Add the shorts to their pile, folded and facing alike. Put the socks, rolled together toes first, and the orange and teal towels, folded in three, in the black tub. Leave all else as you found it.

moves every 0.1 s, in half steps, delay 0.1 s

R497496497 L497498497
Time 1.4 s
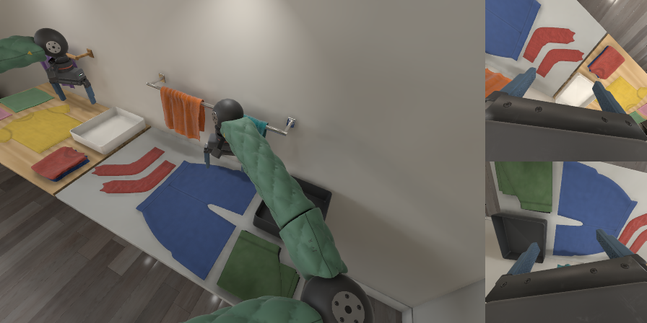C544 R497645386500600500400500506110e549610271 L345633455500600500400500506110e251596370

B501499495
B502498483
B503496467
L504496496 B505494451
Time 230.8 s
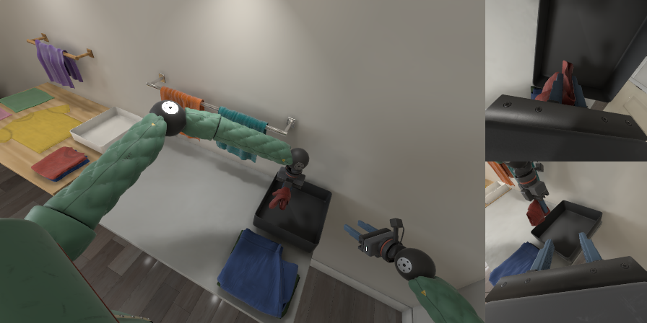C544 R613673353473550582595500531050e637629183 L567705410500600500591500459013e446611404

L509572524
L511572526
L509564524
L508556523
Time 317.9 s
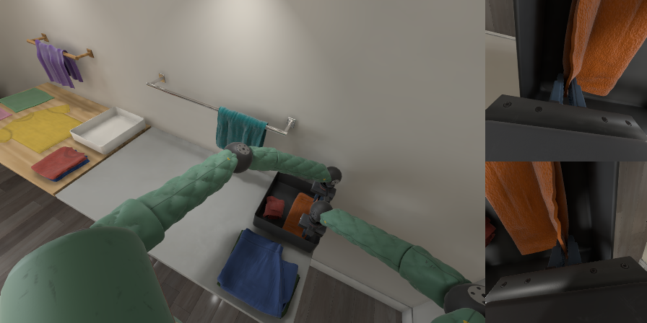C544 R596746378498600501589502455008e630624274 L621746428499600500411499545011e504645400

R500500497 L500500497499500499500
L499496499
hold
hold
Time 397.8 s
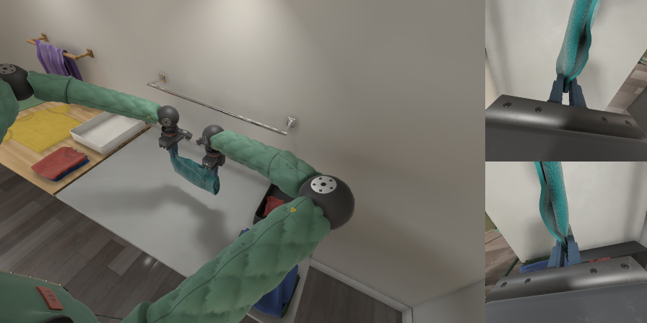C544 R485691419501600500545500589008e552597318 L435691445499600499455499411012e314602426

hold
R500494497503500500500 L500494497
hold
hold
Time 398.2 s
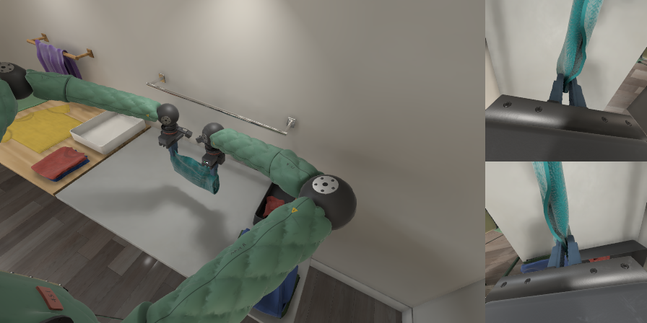C544 R484689419500600501546499589008e552596317 L435689445499600500454500411012e314600426

hold
hold
hold
hold
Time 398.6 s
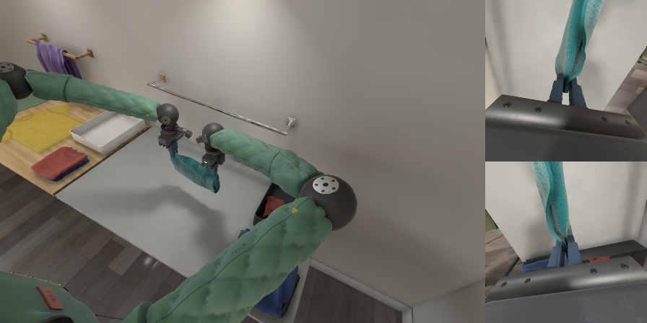C544 R484689419500600501546499589008e552595317 L435688445499600500454500411012e314600426

hold
hold
hold
hold
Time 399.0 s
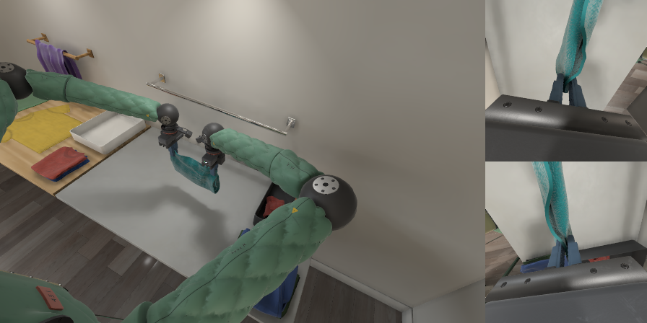C544 R484689419500600501546499589008e552596317 L435689445499600500454500411012e314600426

hold
hold
hold
hold
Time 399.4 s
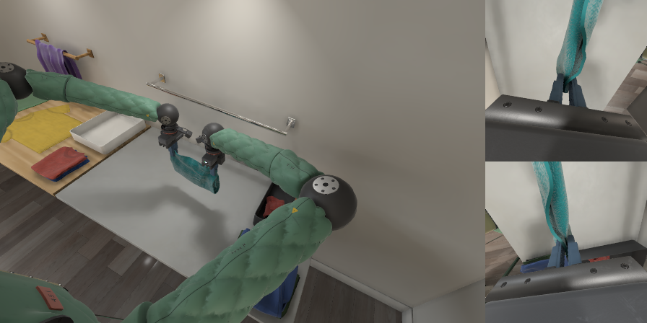C544 R484689419500600501546499589008e552596317 L435688445499600500454500411012e314600426

hold
hold
hold
hold
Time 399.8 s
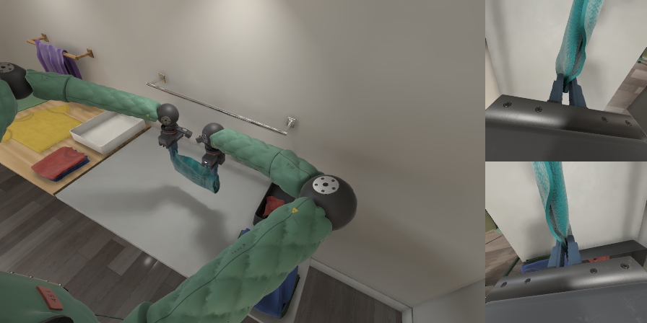C544 R484689419500600501546499589008e552596317 L435689445499600500454500411012e314600426

hold
hold
B501497499
B504490494
B508480488
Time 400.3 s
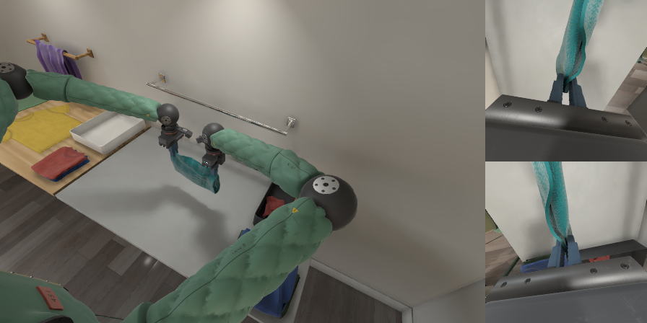C544 R485689418501600501546499589008e552596317 L436688445500600500454500411012e315600426

B512469482
B516459476
B519451470
B521445467
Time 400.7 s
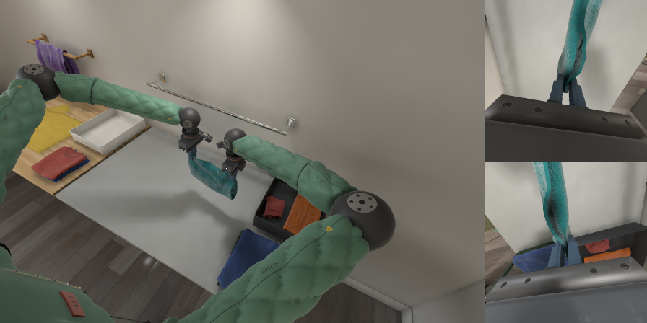C544 R510689411501600501551499586008e569596306 L463689439499600500449500414012e337600428

B522441464
B524436461
B523437462
B523438462
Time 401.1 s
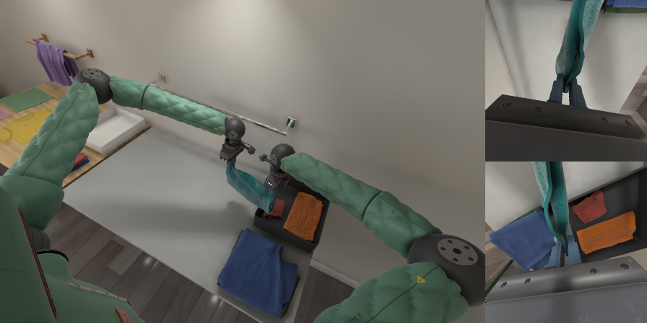C544 R553689393500600501559499580008e598596284 L508689427499600500440500420012e380600429

R499496499500502500500 B522441464
B520445466
B518451470
B516460475
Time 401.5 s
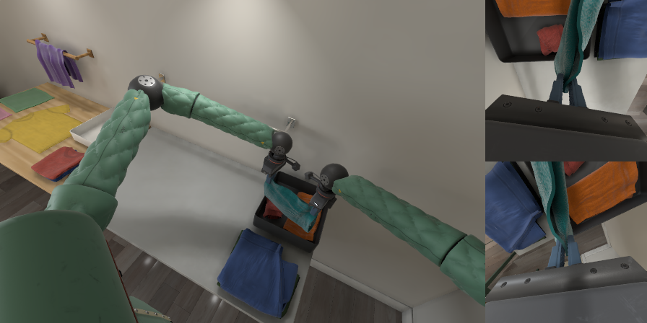C544 R591689372500600501568499574008e626595259 L551689409499600500432500426012e423600425

B512470482
B507480488
hold
hold
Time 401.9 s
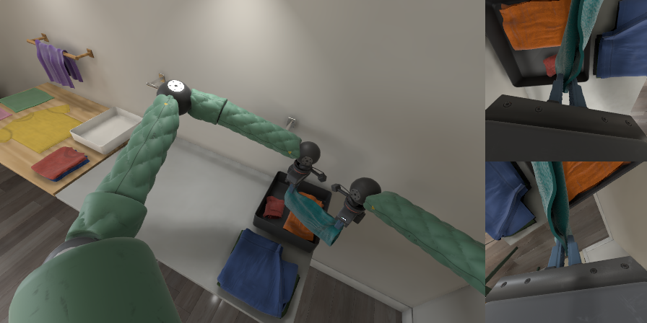C544 R609689360500600501571499570008e640595244 L570689400499600500429500430013e447600421

hold
L500498500
L506498497500500500500
R506500494
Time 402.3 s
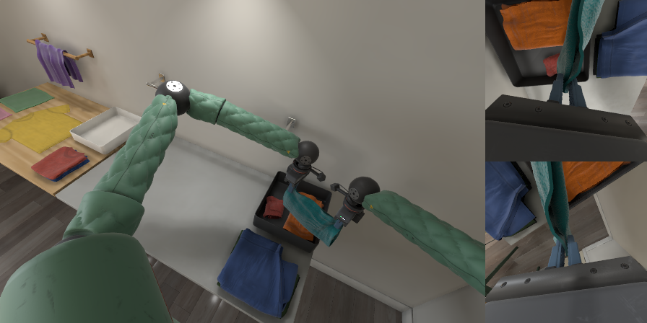C544 R608688361501600500571499570008e641595243 L569688401500600500429500430013e448600420

hold
L499496496
hold
hold
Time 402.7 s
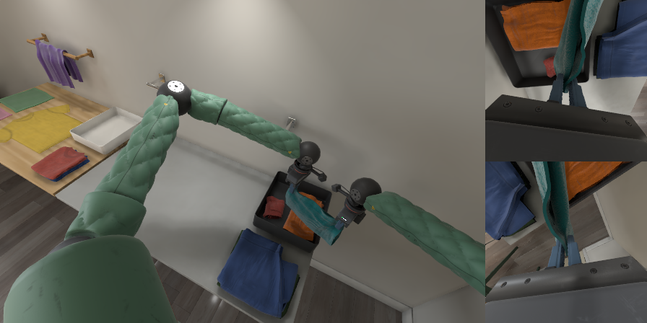C544 R609689360500600500571499570008e641596243 L570689400500600500429500430013e448601420

hold
hold
hold
hold
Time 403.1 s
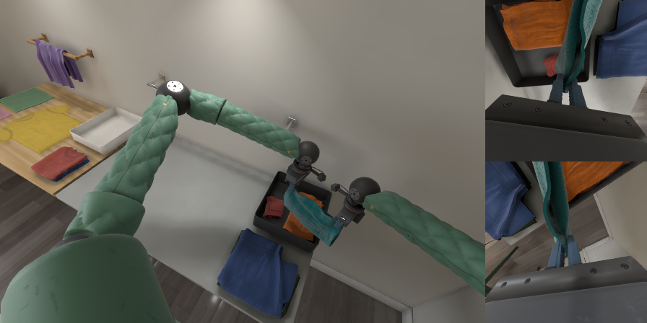C544 R608689361501600500571499570008e641596243 L569689401500600500429500429013e448601420

hold
hold
hold
hold
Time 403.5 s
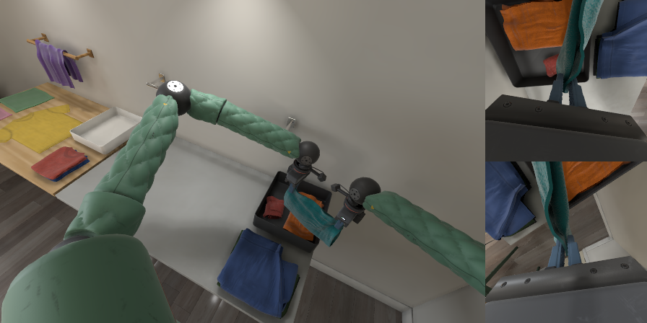C544 R608689361501600500571499570008e641596243 L569688401500600500429500430013e448601420

hold
hold
hold
hold
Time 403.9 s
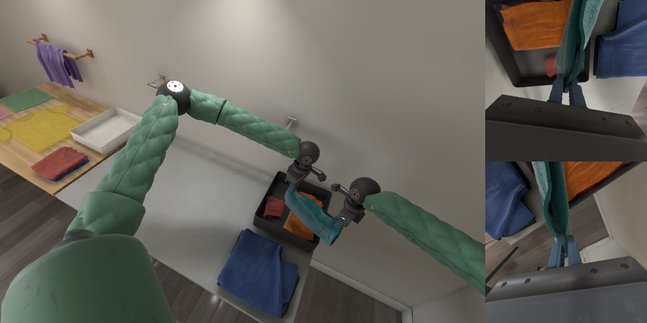C544 R608689361501600500571499570008e641596243 L569688401500600500429500429013e448601420

hold
hold
hold
hold
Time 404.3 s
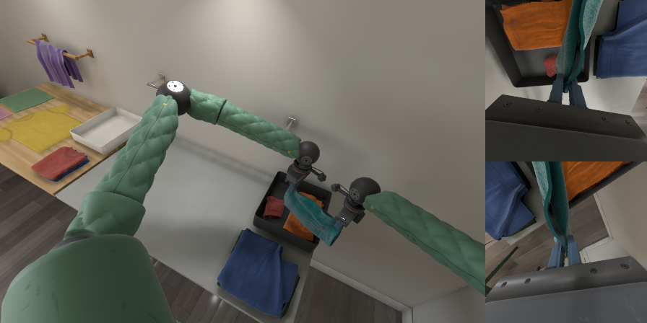C544 R608689361501600500571499570008e641596243 L569688401500600500429500429013e448601420

hold
hold
R497498497500504500500 L503498503500504500500
R497498497499508501500 L507498507499508501500
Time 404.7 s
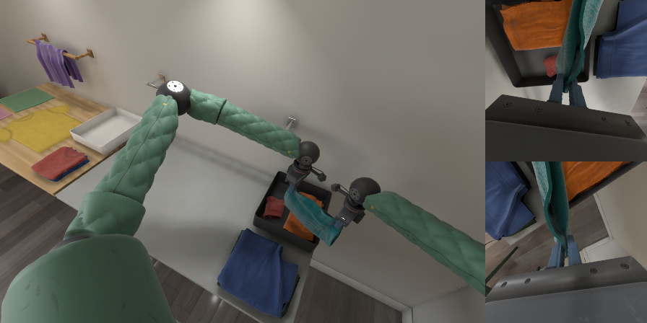C544 R608689361501600500571499570008e641596243 L569688401500600500429500429013e448601420

R496498499497514503500 L514498514497514503500
R494496500497520506500 L518496522499518504500
R490498501497524506500 L521498527499522504500
R489498503497526506500 L523498530496524504500
